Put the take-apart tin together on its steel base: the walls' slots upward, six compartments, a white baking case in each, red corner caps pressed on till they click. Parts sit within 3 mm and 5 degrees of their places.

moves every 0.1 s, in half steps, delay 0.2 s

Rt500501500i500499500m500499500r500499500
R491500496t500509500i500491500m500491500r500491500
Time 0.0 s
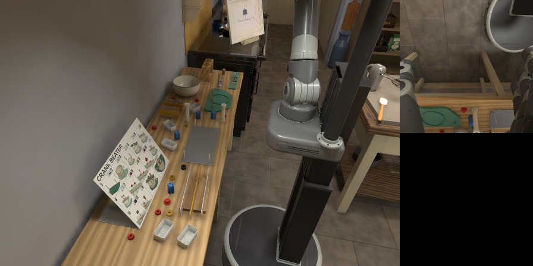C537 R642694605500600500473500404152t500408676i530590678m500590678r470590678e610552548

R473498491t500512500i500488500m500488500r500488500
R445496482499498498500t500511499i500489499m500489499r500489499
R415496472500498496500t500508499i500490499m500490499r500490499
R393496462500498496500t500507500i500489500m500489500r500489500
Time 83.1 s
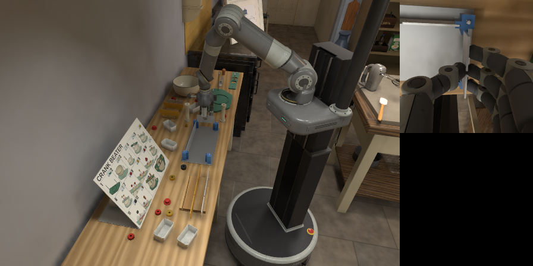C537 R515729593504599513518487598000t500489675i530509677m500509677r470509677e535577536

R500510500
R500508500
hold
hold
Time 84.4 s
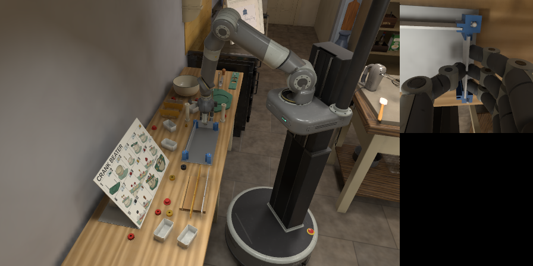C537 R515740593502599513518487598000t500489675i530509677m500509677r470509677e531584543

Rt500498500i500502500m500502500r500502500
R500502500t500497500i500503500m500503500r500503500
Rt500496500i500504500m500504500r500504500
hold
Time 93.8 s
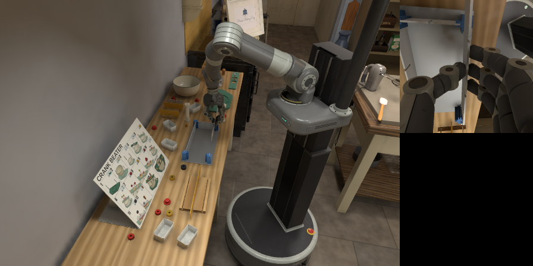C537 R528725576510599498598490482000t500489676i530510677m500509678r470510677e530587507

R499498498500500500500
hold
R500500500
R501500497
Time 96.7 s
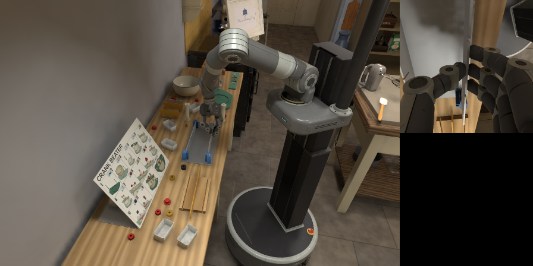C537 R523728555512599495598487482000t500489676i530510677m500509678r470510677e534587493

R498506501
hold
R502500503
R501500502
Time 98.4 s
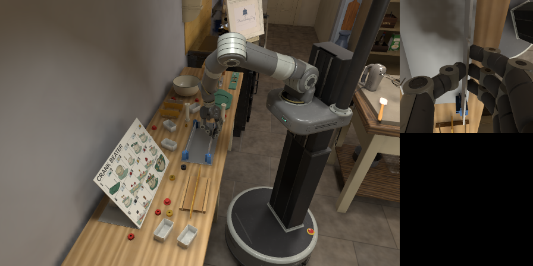C537 R524733555512599497598487482000t500489676i530510677m500509678r470510677e532593493

R500532500
R500526500t500516492i500491496m500490496r500491496
R502514499t500505498i500497499m500496499r500497499
Rt500499500i500501500m500501500r500501500
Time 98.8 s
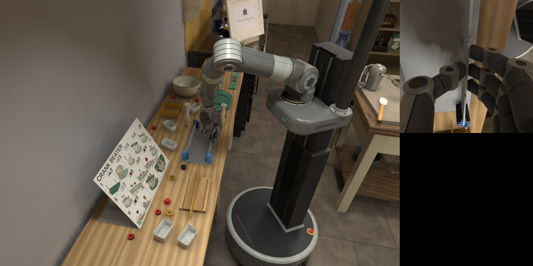C537 R523741555513599497598487482000t500489676i530510677m500509678r470510677e529598494

Rt500498500i500502500m500502500r500502500
Rt500497500i500504500m500503500r500504500
R500502500t500496500i500504500m500504500r500504500
Rt500494500i500506500m500506500r500506500
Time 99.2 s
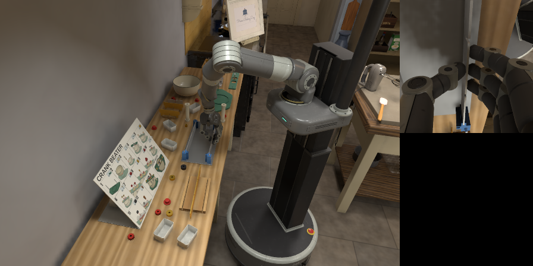C537 R524741555512599497598487482001t500487676i530511678m500511679r470512678e529598494

R500500500i500504501r500503501
hold
hold
hold
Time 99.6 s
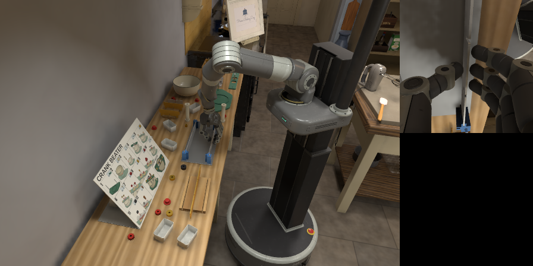C537 R524742555512599497598487482011t500482676i530517678m500517679r470517678e529598494

hold
R500484500
R499466503r500501500
R493450511500496500500
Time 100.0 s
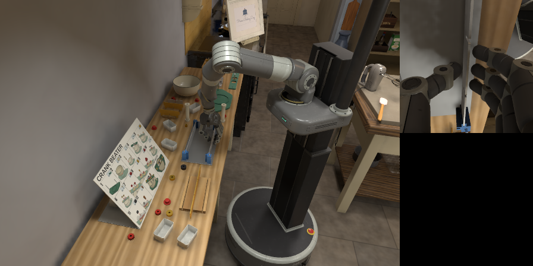C537 R524741555512599497598487482013t500481676i530517679m500517679r470516678e530597494

R485440525502488499500
R472434550503478501500
R460432573503470501500
R452440590504464500500
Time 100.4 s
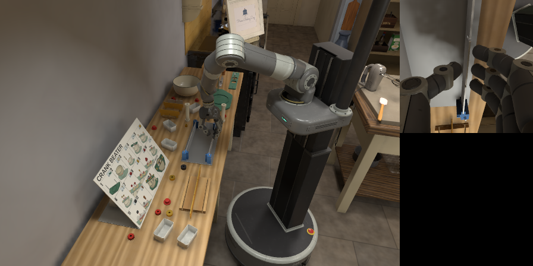C537 R521730559512599499599488488013t500481676i530517679m500518679r470517678e533589495

R447452598505458501500
R444468600505456501500
R441480604507456503500
R443490605505456504500
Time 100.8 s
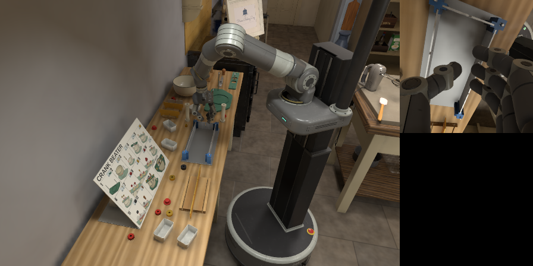C537 R510717579511599505598488517013t500481676i530517679m500518679r470517678e531586507

R443498605505456504500
R443500605506456506500
R443500605506454506500
R443500605504454507500
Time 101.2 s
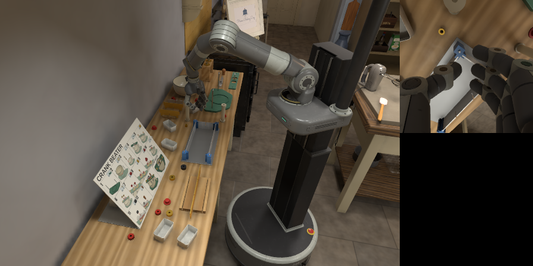C537 R497716603506599512587489549013t500481676i530517679m500518679r470517678e527589525

R443504605504456507500
R443512605504456507500
R441522604502456508500
R445534602502456508500
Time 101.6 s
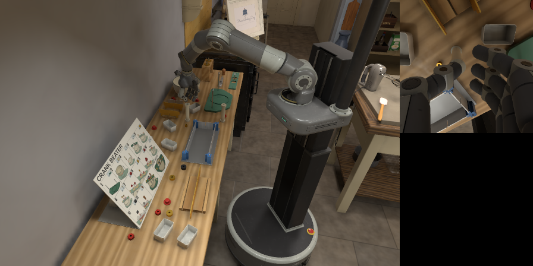C537 R484716627498599515565490575013t500481676i530517679m500518679r470517678e526596546

R447546598502458508500
R452556586500464507500
R459560572500468507500
R472548550501478506500e525570567
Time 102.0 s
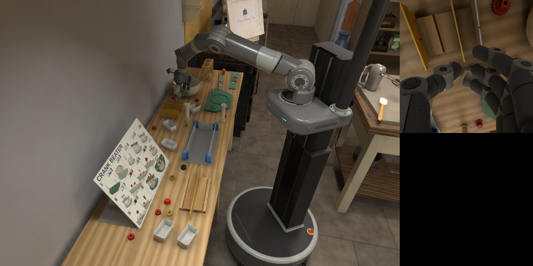C537 R473724649490599514538491592013t500481676i530517679m500518679r470517678e529613569

R483530529501488506500e518544545
R490514511500494504500e511520522
R496506500
hold
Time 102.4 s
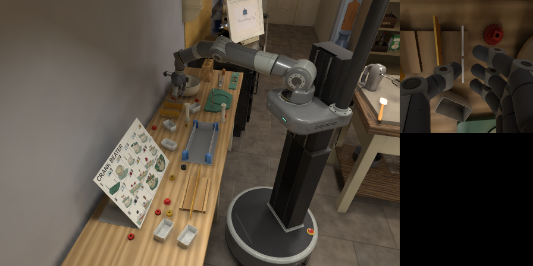C537 R467733659486598512524492597013t500481676i530517679m500518679r470517678e533625580

R499500498
hold
hold
hold
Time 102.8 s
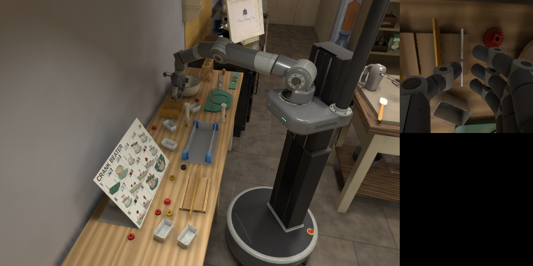C537 R467733659485598512524492597013t500481676i530517679m500518679r470517678e533625580

R498500497
hold
hold
hold
R499508498
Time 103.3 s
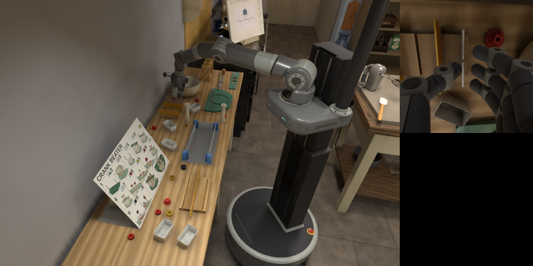C537 R466733659485598512524492597013t500481676i530517679m500518679r470517678e533625580

R496518498500498500500
R495530499
R493534500
R497530502
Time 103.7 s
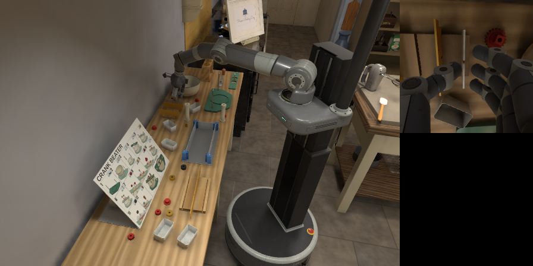C537 R466736658485598512523492597013t500481676i530517679m500518679r470517678e533629580

R498522501
R498512501
hold
hold
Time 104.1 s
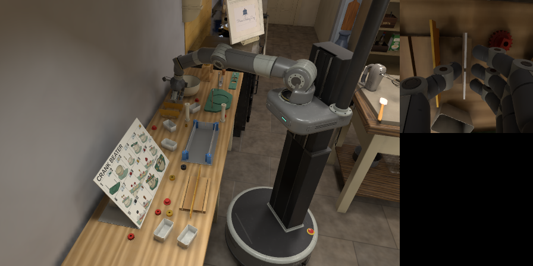C537 R465742659485598512523492597013t500481676i530517679m500518679r470517678e534634582

Rt500504500i500495500m500495500r500495500
Rt500505500i500494500m500494500r500494500
Rt500505500i500494500m500494500
Rt500505500i500494499m500494499r500494499
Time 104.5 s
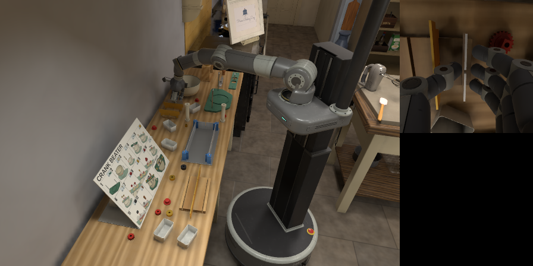C537 R465742659485598512523492597008t500483676i530514679m500515679r470514679e534634582

Rt500505500i500494499m500494499r500494499
Rt500505500r500495500
Rt500504498i500498499m500498499r500498499
Rt500513493i500494497m500494497r500495497
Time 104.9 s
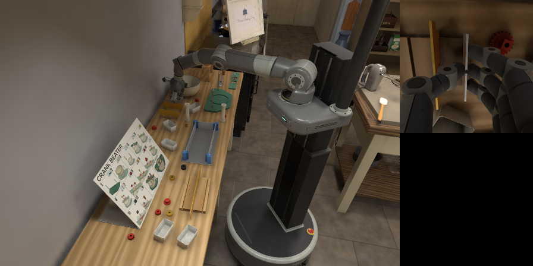C537 R465742659485598512523492597000t500486677i530509678m500509678r470509678e534634582

Rt500520489i500490495m500490495r500490495
Rt500521489i500489495m500489495r500489495
Rt500521489i500488495m500489495r500488495
hold
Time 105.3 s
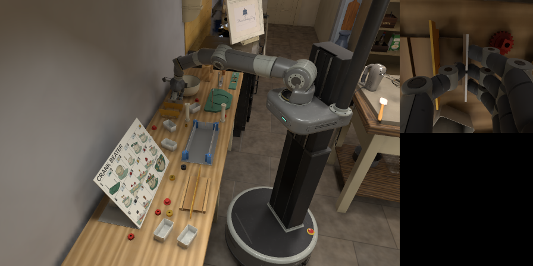C537 R465742659485598512523492597000t500488675i530509678m500509678r470509678e534634582

hold
R502486499i500489495r500489495
R503472498
R503454498
R504444495500496500500
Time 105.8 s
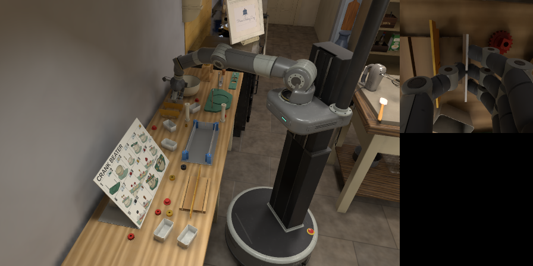C537 R465739659485598512523492597000t500488675i530508678m500509678r470509678e534631581

R504438484500486500500
R505444462500474500500
R508464429500452500500
R512486401501432497500
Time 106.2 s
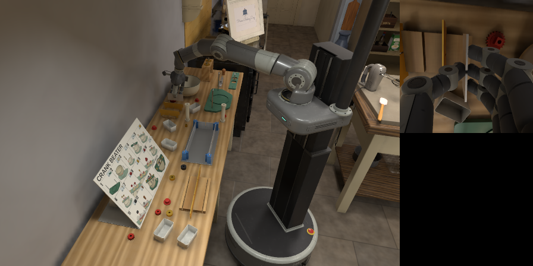C537 R466727654483598511513491599000t500488675i530508678m500509678r470509678e533616577

R512496389501424497500
R510498386499422498500
R512500389499422498500
R513500391500422500500
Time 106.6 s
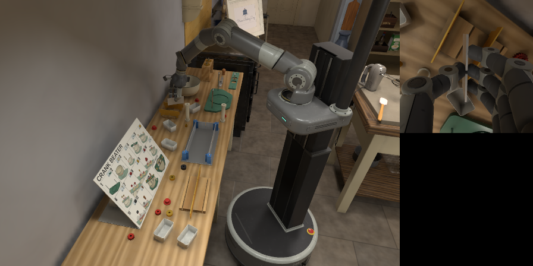C537 R468725631480598501459490591000t500488675i530508678m500509678r470509678e535597572

R510500390500422500500
R510498390499422498500
R510500390499422498500
R512500392497424499500
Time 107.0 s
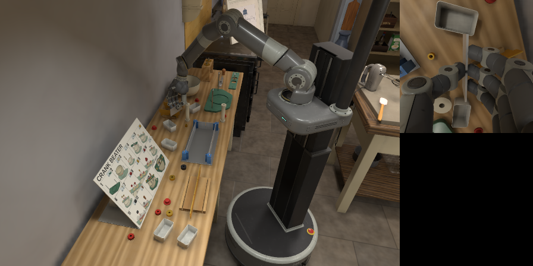C537 R471725606483598491415490551000t500488675i530508678m500509678r470509678e539588569

R512500392497424499500
R510498390499422498500
R509500389499424498500
R509500389499424498500
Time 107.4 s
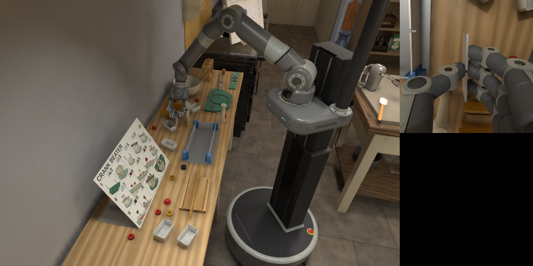C537 R474725582491598482401490494000t500488675i530508678m500509678r470509678e540583566

R509500389500422500500
R509500389500422500500
R511500388499424498500
R509500389499424498500
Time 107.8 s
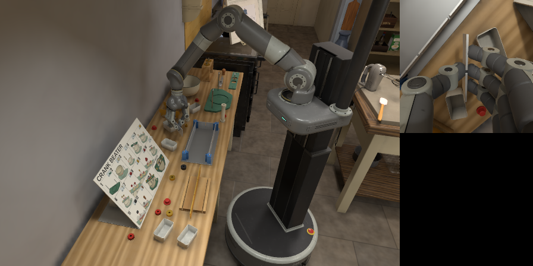C537 R476725557502598481422490439000t500488675i530508678m500509678r470509678e538582559

R509500392497426499500
R510500400498432501500
R507500428500450500500
R505498455500470500500
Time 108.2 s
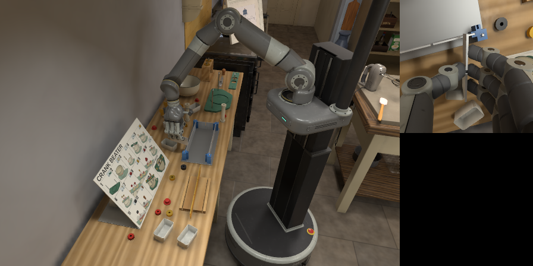C537 R478725533513598484467489406000t500488675i530508678m500509678r470509678e534582549

R503498477499486498500
hold
hold
hold
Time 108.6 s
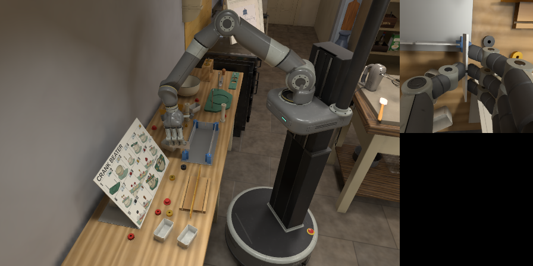C537 R479725527516598487481490402000t500488675i530508678m500509678r470509678e533583546

R500500500
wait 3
R512500500501500502500
R528500497499500503500
R547500492499500503500
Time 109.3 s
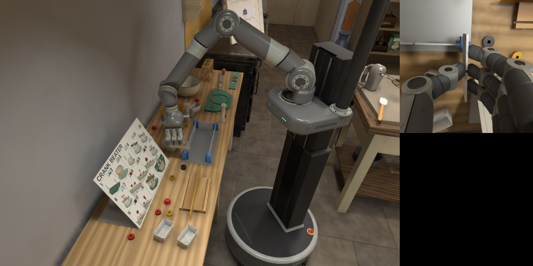C537 R480725527515598487481490402000t500488675i530508678m500509678r470509678e533582546

R559500490500502504500
R565500488
R565502488499500503500
R558504491499500503500
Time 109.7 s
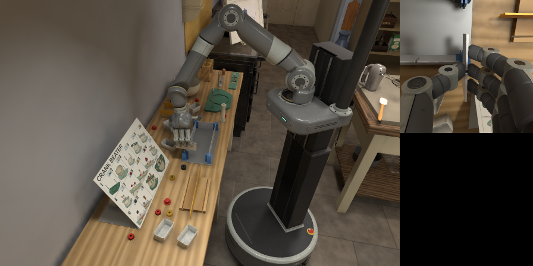C537 R492725525512598486480489403000t500488675i530508678m500509678r470509678e538575546

R547504492
R527510495
R511514498500500500500
R502512499
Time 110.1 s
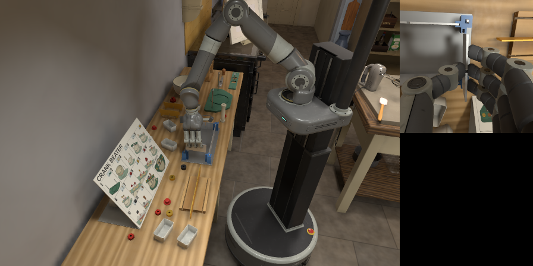C537 R502726523510598486480488403000t500488675i530508678m500509678r470509678e540572546

hold
hold
hold
hold
